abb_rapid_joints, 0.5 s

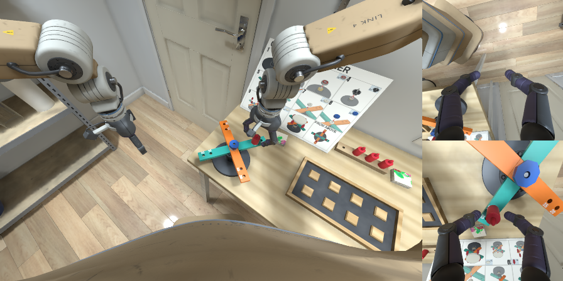R joints 111 14 -127 104 -56 10 133, 386 -181 116, 4 -3 -100, 72 69 0, 43, tips 0 -30 146, 0 29 146. L joints 105 27 -113 105 -71 8 27, 380 220 131, 0 0 -100, 77 64 0, 46, tips 0 31 146, 0 -31 147. Torso joints 531. Base. Camera 90 -4 587, 54 -3 -84, -6 -100 0
T_ROB_R: MoveAbsJ [111.2,14.2,-127.4,104.0,-56.1,9.6,132.7], vmax, fine, tool0;
T_ROB_R: g_MoveTo 42.9;
T_ROB_R: Set_thumb [0.0,-30.1,145.9];
T_ROB_R: Set_index [0.0,29.4,146.3];
T_ROB_L: MoveAbsJ [104.7,27.3,-112.9,105.3,-71.1,7.6,26.6], vmax, fine, tool0;
T_ROB_L: g_MoveTo 46.0;
T_ROB_L: Set_thumb [0.0,31.4,145.9];
T_ROB_L: Set_index [0.0,-31.2,146.9];
Set_torso [531.2];
Set_base [0.0,0.0,0.0];

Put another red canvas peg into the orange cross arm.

T_ROB_R: MoveAbsJ [121.2,20.6,-125.7,111.2,-59.7,16.3,136.0], vmax, fine, tool0;
T_ROB_R: g_MoveTo 42.8;
T_ROB_R: Set_thumb [0.0,-29.9,145.9];
T_ROB_R: Set_index [0.0,29.5,146.2];
T_ROB_L: MoveAbsJ [104.8,27.3,-112.8,105.4,-71.2,7.7,26.7], vmax, fine, tool0;
T_ROB_L: g_MoveTo 46.5;
T_ROB_L: Set_thumb [0.0,31.3,145.9];
T_ROB_L: Set_index [0.0,-31.9,146.7];
Set_torso [530.4];
Set_base [0.0,0.1,0.0];
